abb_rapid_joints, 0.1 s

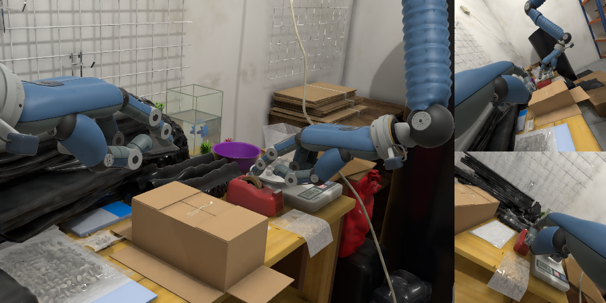R joints 94 22 14 121 -11 81 -24, 576 -259 58, 38 1 -93, 92 3 38, 0, tips 56 124 152, 49 173 194, 9 64 103, -18 60 95. L joints 84 55 66 90 -10 -38 -105, 634 192 202, 8 -45 -89, -15 88 -46, 0, tips 56 -124 151, 50 -176 193, 9 -65 103, -18 -60 95. Torso joints 341. Camera 99 626 493, 57 -75 -33, -78 -62 6
T_ROB_R: MoveAbsJ [94.4,22.1,14.4,120.9,-10.9,80.7,-24.0], vmax, fine, tool0;
T_ROB_R: g_MoveTo 0.0;
T_ROB_R: Set_thumb [56.1,124.1,151.5];
T_ROB_R: Set_index [49.5,172.6,194.3];
T_ROB_R: Set_middle [9.1,64.2,103.3];
T_ROB_R: Set_ring [-18.3,60.3,94.9];
T_ROB_L: MoveAbsJ [83.7,54.7,66.3,90.1,-10.1,-37.9,-104.7], vmax, fine, tool0;
T_ROB_L: g_MoveTo 0.0;
T_ROB_L: Set_thumb [55.7,-124.0,151.1];
T_ROB_L: Set_index [49.9,-175.9,192.8];
T_ROB_L: Set_middle [9.4,-64.6,103.2];
T_ROB_L: Set_ring [-18.4,-60.2,94.5];
Set_torso [341.3];

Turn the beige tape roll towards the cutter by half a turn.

T_ROB_R: MoveAbsJ [98.1,23.1,13.2,127.7,-10.6,83.6,-25.0], vmax, fine, tool0;
T_ROB_R: Set_thumb [56.1,124.0,151.5];
T_ROB_R: Set_index [50.5,174.6,193.3];
T_ROB_R: Set_middle [9.2,64.4,103.7];
T_ROB_R: Set_ring [-18.3,60.3,94.8];
T_ROB_L: MoveAbsJ [83.7,54.8,66.3,90.2,-10.2,-37.8,-104.7], vmax, fine, tool0;
T_ROB_L: Set_thumb [55.6,-123.7,151.1];
T_ROB_L: Set_index [49.9,-175.8,192.8];
T_ROB_L: Set_middle [9.4,-64.6,103.1];
T_ROB_L: Set_ring [-18.4,-60.2,94.4];
